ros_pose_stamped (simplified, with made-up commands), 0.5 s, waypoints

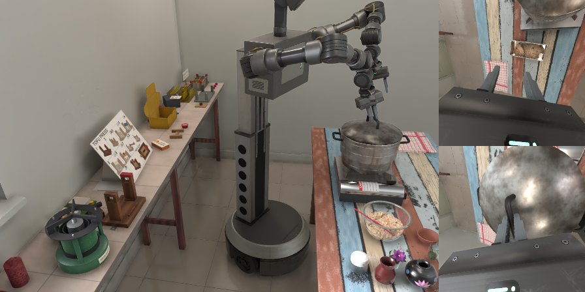R 545 45 1109, 29 18 -94, -62 -72 -33, 11. L 480 307 1150, 34 4 -94, -90 -26 -34, 50. Base. Camera 1014 -1560 1794, -59 66 -46, 76 65 -4
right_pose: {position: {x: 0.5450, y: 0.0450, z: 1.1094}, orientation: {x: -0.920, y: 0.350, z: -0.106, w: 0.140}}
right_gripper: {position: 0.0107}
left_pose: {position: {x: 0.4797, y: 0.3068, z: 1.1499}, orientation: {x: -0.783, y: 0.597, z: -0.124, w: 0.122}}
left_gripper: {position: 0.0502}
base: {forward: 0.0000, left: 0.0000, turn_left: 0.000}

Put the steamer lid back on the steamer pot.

right_pose: {position: {x: 0.5445, y: 0.0448, z: 1.1005}, orientation: {x: -0.920, y: 0.351, z: -0.106, w: 0.140}}
right_gripper: {position: 0.0001}
left_pose: {position: {x: 0.4797, y: 0.3069, z: 1.1499}, orientation: {x: -0.780, y: 0.603, z: -0.121, w: 0.119}}
